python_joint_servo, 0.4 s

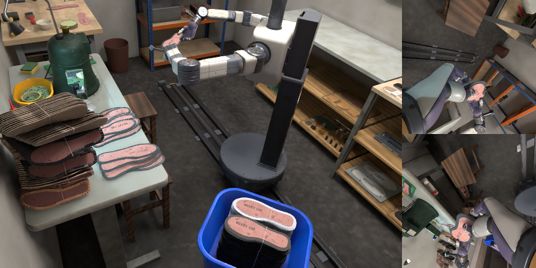R joints 74 47 -72 84 -60 54 -58, 643 -102 907, 20 98 5, 10 3 -99, 0, tips 16 36 124, 22 51 126, 4 50 124, -12 48 122, -28 49 110. L joints 94 57 -104 108 -74 20 -30, 607 98 916, 44 -89 13, -20 4 98, 0, tips 15 -38 125, 21 -54 125, 4 -51 125, -12 -49 121, -27 -50 109. Torso joints 538. Base. Camera -236 1547 1706, 29 -70 -65, -90 -43 6
right.servo_j([1.292, 0.821, -1.259, 1.473, -1.055, 0.941, -1.016])
right.gripper.move(0.000)
right.move_thumb(0.016, 0.036, 0.124)
right.move_index(0.022, 0.051, 0.126)
right.move_middle(0.004, 0.050, 0.124)
right.move_ring(-0.012, 0.048, 0.122)
right.move_little(-0.028, 0.049, 0.110)
left.servo_j([1.646, 0.991, -1.809, 1.879, -1.291, 0.347, -0.520])
left.gripper.move(0.000)
left.move_thumb(0.015, -0.038, 0.125)
left.move_index(0.021, -0.054, 0.125)
left.move_middle(0.004, -0.051, 0.125)
left.move_ring(-0.012, -0.049, 0.121)
left.move_little(-0.027, -0.050, 0.109)
torso.move(0.538)
base.move(0.000, 0.000, 0.000)

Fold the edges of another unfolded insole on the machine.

right.move_thumb(0.016, 0.052, 0.119)
right.move_index(0.020, 0.041, 0.122)
right.move_middle(0.005, 0.049, 0.124)
right.move_ring(-0.012, 0.046, 0.121)
left.gripper.move(0.021)
left.move_thumb(0.015, -0.023, 0.124)
left.move_index(0.021, -0.068, 0.125)
left.move_middle(0.004, -0.065, 0.125)
left.move_ring(-0.012, -0.067, 0.122)
left.move_little(-0.028, -0.068, 0.109)
